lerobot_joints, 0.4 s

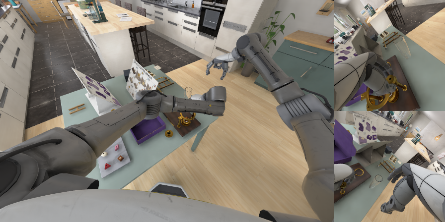R joints 62 40 -33 76 77 -77 -20, 784 -200 335, 0 0 -100, 55 84 0, 74, tips 11 6 134, 25 96 136, 7 96 135, -11 43 72. L joints 70 0 -78 68 39 -104 128, 656 -112 154, 0 -1 -100, -67 -74 1, 27, tips 15 -29 134, 26 -71 136, 7 -72 136, -10 -43 71. Torso joints 824. Base. Camera 133 8 736, 62 9 -78, 14 -99 0
{"right_j1.pos": 62.1, "right_j2.pos": 39.9, "right_j3.pos": -33.2, "right_j4.pos": 76.3, "right_j5.pos": 77.3, "right_j6.pos": -77.3, "right_j7.pos": -20.4, "right_grip.pos": 71, "right_thumb_x.pos": 11.3, "right_thumb_y.pos": 6.0, "right_thumb_z.pos": 134.1, "right_index_x.pos": 25.4, "right_index_y.pos": 95.8, "right_index_z.pos": 135.6, "right_middle_x.pos": 6.6, "right_middle_y.pos": 95.8, "right_middle_z.pos": 135.1, "right_ring_x.pos": -10.7, "right_ring_y.pos": 43.3, "right_ring_z.pos": 71.6, "left_j1.pos": 70.1, "left_j2.pos": 0.3, "left_j3.pos": -78.3, "left_j4.pos": 67.7, "left_j5.pos": 39.3, "left_j6.pos": -103.7, "left_j7.pos": 127.5, "left_grip.pos": 26, "left_thumb_x.pos": 15.0, "left_thumb_y.pos": -28.8, "left_thumb_z.pos": 134.3, "left_index_x.pos": 25.6, "left_index_y.pos": -70.9, "left_index_z.pos": 135.9, "left_middle_x.pos": 6.5, "left_middle_y.pos": -72.1, "left_middle_z.pos": 135.5, "left_ring_x.pos": -10.4, "left_ring_y.pos": -43.2, "left_ring_z.pos": 71.3, "t1.pos": 823.5, "forward.pos": 0.0, "left.pos": 0.0, "turn_left.pos": 0.0}

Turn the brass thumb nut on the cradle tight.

{"right_j1.pos": 62.2, "right_j2.pos": 39.9, "right_j3.pos": -33.1, "right_j4.pos": 76.4, "right_j5.pos": 77.3, "right_j6.pos": -77.3, "right_j7.pos": -20.3, "right_grip.pos": 71, "right_thumb_x.pos": 11.2, "right_thumb_y.pos": 6.0, "right_thumb_z.pos": 134.1, "right_index_x.pos": 25.3, "right_index_y.pos": 95.9, "right_index_z.pos": 135.6, "right_middle_x.pos": 6.6, "right_middle_y.pos": 96.3, "right_middle_z.pos": 135.1, "right_ring_x.pos": -10.7, "right_ring_y.pos": 43.3, "right_ring_z.pos": 71.9, "left_j1.pos": 71.0, "left_j2.pos": -1.5, "left_j3.pos": -78.3, "left_j4.pos": 64.5, "left_j5.pos": 41.2, "left_j6.pos": -105.6, "left_j7.pos": 130.4, "left_grip.pos": 20, "left_thumb_x.pos": 15.1, "left_thumb_y.pos": -28.8, "left_thumb_z.pos": 134.3, "left_index_x.pos": 25.7, "left_index_y.pos": -67.3, "left_index_z.pos": 136.0, "left_middle_x.pos": 6.5, "left_middle_y.pos": -63.1, "left_middle_z.pos": 135.6, "left_ring_x.pos": -10.4, "left_ring_y.pos": -43.2, "left_ring_z.pos": 71.4, "t1.pos": 823.3, "forward.pos": 0.0, "left.pos": 0.0, "turn_left.pos": 0.0}
